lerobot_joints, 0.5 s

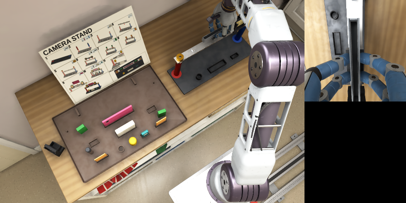R joints 31 31 83 0 66 -31, 805 -312 215, 1 1 -100, 100 0 1, 9, tips 18 -13 145, 18 12 145, -18 12 146, -18 -13 145. Torso joints 420. Camera 418 272 1097, 29 -19 -94, -54 -84 0
{"j1.pos": 30.8, "j2.pos": 31.0, "j3.pos": 83.0, "j4.pos": 0.5, "j5.pos": 65.9, "j6.pos": -30.8, "grip.pos": 7, "thumb_x.pos": 18.1, "thumb_y.pos": -12.6, "thumb_z.pos": 145.1, "index_x.pos": 18.4, "index_y.pos": 12.3, "index_z.pos": 145.5, "middle_x.pos": -18.4, "middle_y.pos": 12.4, "middle_z.pos": 145.7, "ring_x.pos": -18.4, "ring_y.pos": -12.6, "ring_z.pos": 145.4, "t1.pos": 420.0}

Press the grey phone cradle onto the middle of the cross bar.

{"j1.pos": 30.7, "j2.pos": 31.3, "j3.pos": 83.7, "j4.pos": 0.4, "j5.pos": 64.9, "j6.pos": -30.2, "grip.pos": 0, "thumb_x.pos": 18.1, "thumb_y.pos": 12.7, "thumb_z.pos": 130.6, "index_x.pos": 18.4, "index_y.pos": -23.6, "index_z.pos": 122.6, "middle_x.pos": -18.4, "middle_y.pos": -24.0, "middle_z.pos": 122.9, "ring_x.pos": -18.4, "ring_y.pos": 23.4, "ring_z.pos": 122.8, "t1.pos": 420.0}
